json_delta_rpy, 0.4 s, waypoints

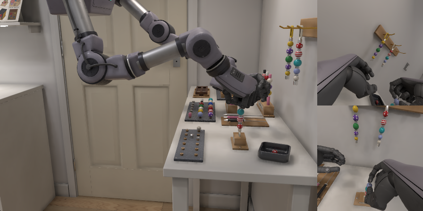R 571 -294 118, 5 44 -90, 97 -24 -7, 3, tips 16 33 108, 22 58 109, 5 44 69, -12 41 60, -27 39 55. L 619 -186 142, 0 -98 -19, -95 6 -29, 21, tips 15 -29 125, 22 -65 126, 5 -65 125, -12 -65 122, -32 -65 109. Base. Camera 481 -1140 338, -17 95 -25, 99 17 -2

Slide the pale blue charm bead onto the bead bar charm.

{"right": {"grip": 0.04, "thumb": {"thumb_x": 0.1, "thumb_y": -1.0, "thumb_z": 0.0}, "index": {"index_x": 0.0, "index_y": 1.0, "index_z": -0.5}, "middle": {"middle_x": 0.0, "middle_y": 0.0, "middle_z": 0.4}, "ring": {"ring_x": 0.0, "ring_y": 0.0, "ring_z": -0.1}, "little": {"little_x": 0.3, "little_y": -0.4, "little_z": 0.3}}, "left": {"grip": 0.21, "thumb": {"thumb_x": 0.0, "thumb_y": -0.8, "thumb_z": -0.5}, "index": {"index_x": -0.1, "index_y": 0.1, "index_z": -0.4}, "middle": {"middle_x": 0.0, "middle_y": 0.0, "middle_z": 0.1}, "ring": {"ring_x": -0.3, "ring_y": 0.0, "ring_z": 0.0}, "little": {"little_x": 0.1, "little_y": -0.3, "little_z": 0.0}}, "base": {"forward": 0.0, "left": -0.1, "turn_left": 0.0}}
